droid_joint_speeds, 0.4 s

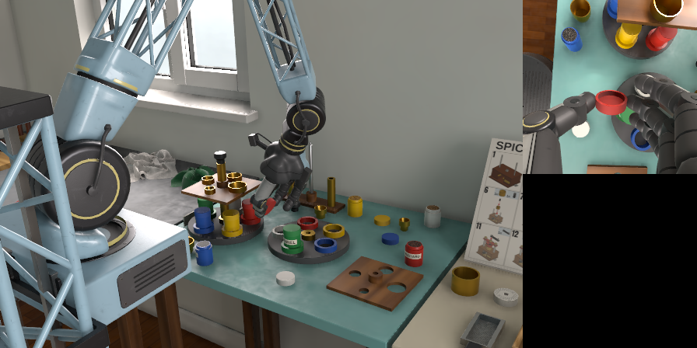R joints 14 31 4 127 48 34 -56, 576 27 156, 5 44 -90, 100 2 7, 39, tips 0 -31 175, 30 41 178, 0 32 179, -30 41 178. Torso joints 568. Camera -401 -733 713, 73 58 -36, 61 -79 -5

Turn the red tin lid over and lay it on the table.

[-0.45, -0.17, -0.15, 0.16, -0.52, -0.47, 0.72, 0.84, 0.000, 0.000, 0.000, 0.000, 0.000, 0.000, 0.000, 0.000, 0.000, 0.000, 0.000, 0.000, 0.002]
